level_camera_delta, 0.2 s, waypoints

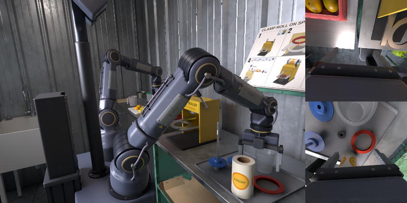R 374 393 632, 0 100 0, 81 0 -59, 110. L 19 283 1228, 0 100 -1, 40 -1 -92, 110. Base. Camera 493, -1 21 98, 100 6 0

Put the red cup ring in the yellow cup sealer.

R524532490500493499500 L500500499501500500500 B500500500
